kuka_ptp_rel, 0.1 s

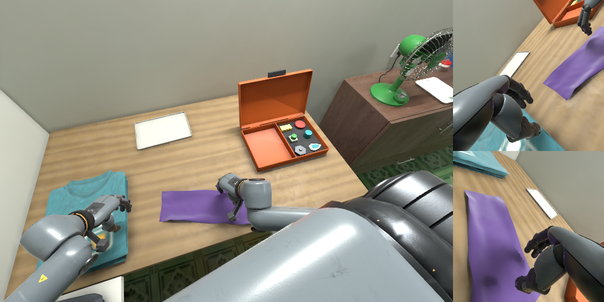R joints -14 51 -48 121 -13 -49 57, 372 -183 63, 1 -4 -100, 98 20 0, 50, tips 17 14 124, 27 80 125, 6 80 125, -16 80 121. L joints 5 60 -46 125 25 -45 27, 442 162 127, 0 1 -100, -81 58 1, 40, tips 17 -19 124, 26 -75 125, 6 -75 124, -15 -75 121. Torso joints 809. Base. Camera 115 -35 754, 52 -28 -81, -47 -88 0

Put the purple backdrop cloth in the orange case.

R: PTP_REL {A1 2.13, A2 1.29, A3 -1.34, A4 0.05, A5 2.62, A6 1.71, A7 -2.92}
R: GRIP(50.1)
L: PTP_REL {A1 -0.01, A2 0.06, A3 0.08, A4 0.00, A5 0.11, A6 0.02, A7 -0.07}
L: GRIP(40.5)
